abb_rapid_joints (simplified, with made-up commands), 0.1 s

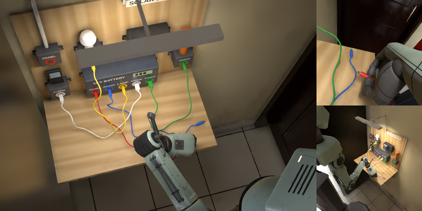R joints 3 1 103 -44 -111 120, 446 -178 933, 21 -22 -95, -65 -76 3, 0, tips 22 41 129, 25 66 131, 8 54 76, -13 51 68. Torso joints 789. Base. Camera 134 317 2405, 29 -32 -90, -64 -76 7
MoveAbsJ [3.2,0.7,103.0,-43.7,-111.0,119.7], v10, fine, tool0;
g_MoveTo 0.0;
Set_thumb [22.4,41.0,128.7];
Set_index [24.9,65.5,130.9];
Set_middle [8.3,53.5,76.3];
Set_ring [-13.4,50.7,67.8];
Set_torso [789.2];
Set_base [0.0,0.0,0.0];

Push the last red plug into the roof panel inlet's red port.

MoveAbsJ [2.5,1.7,104.1,-43.6,-112.3,119.5], v50, fine, tool0;
Set_thumb [22.7,45.7,126.9];
Set_index [25.8,61.4,128.2];
Set_middle [8.3,53.4,76.4];
Set_ring [-13.4,50.6,67.9];
Set_base [0.1,0.0,0.0];
